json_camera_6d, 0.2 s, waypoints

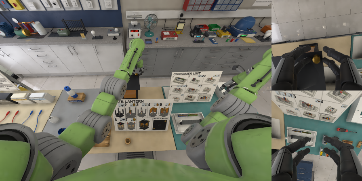R 589 0 581, 0 55 83, 97 -19 13, 39, tips 18 -27 147, 18 28 146, -18 28 146, -18 -28 146. L 9 -154 771, 1 46 89, 99 9 -6, 32, tips 18 24 147, 18 -24 147, -18 -25 146, -18 24 147. Base. Head -2 56. Camera 797, 0 -55 -83
{"right": {"position": [0.589, 0.000, 0.581], "rotation": [-0.228, -0.813, 0.536, 0.974, -0.188, 0.129], "gripper": 0.039, "thumb": [0.018, -0.027, 0.147], "index": [0.018, 0.028, 0.146], "middle": [-0.018, 0.028, 0.146], "ring": [-0.018, -0.028, 0.146]}, "left": {"position": [0.009, -0.154, 0.771], "rotation": [0.105, -0.883, 0.457, 0.994, 0.089, -0.057], "gripper": 0.032, "thumb": [0.018, 0.024, 0.147], "index": [0.018, -0.024, 0.147], "middle": [-0.018, -0.025, 0.146], "ring": [-0.018, 0.024, 0.147]}, "base": [0.000, 0.000, 0.000], "head": [-0.042, 0.980]}

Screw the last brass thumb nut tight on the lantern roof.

{"right": {"position": [0.589, -0.001, 0.582], "rotation": [-0.229, -0.812, 0.536, 0.974, -0.191, 0.125], "gripper": 0.039, "thumb": [0.018, -0.027, 0.147], "index": [0.018, 0.028, 0.146], "middle": [-0.018, 0.027, 0.146], "ring": [-0.018, -0.027, 0.146]}, "left": {"position": [0.009, -0.155, 0.769], "rotation": [0.106, -0.883, 0.457, 0.994, 0.090, -0.058], "gripper": 0.031, "thumb": [0.018, 0.021, 0.147], "index": [0.018, -0.022, 0.146], "middle": [-0.018, -0.022, 0.146], "ring": [-0.018, 0.022, 0.147]}, "base": [0.001, 0.000, 0.000], "head": [-0.042, 0.979]}
